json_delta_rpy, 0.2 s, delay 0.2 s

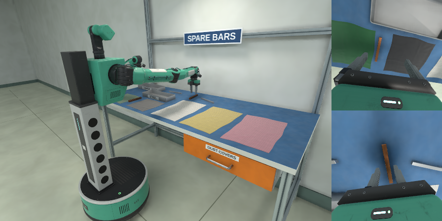R 834 -252 855, 0 1 -100, 7 -100 -1, 40. L 484 129 977, 0 0 -100, 0 -100 0, 110. Base. Camera -594 -1219 1332, 68 64 -36, 67 -74 -5

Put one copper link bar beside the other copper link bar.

{"right": {"position": {"x": -1.9, "y": -1.9, "z": -10.7}, "rotation": {"roll": -0.5, "pitch": 0.1, "yaw": 0.0}}}
